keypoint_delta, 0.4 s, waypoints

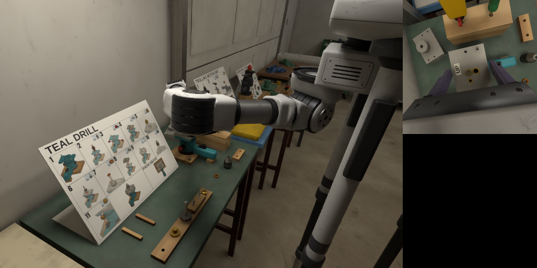R -28 466 922, 20 90 40, 89 0 -45, 86. Base. Camera 593, 3 47 88, 100 -5 0

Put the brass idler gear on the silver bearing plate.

R500496500493500503506499497
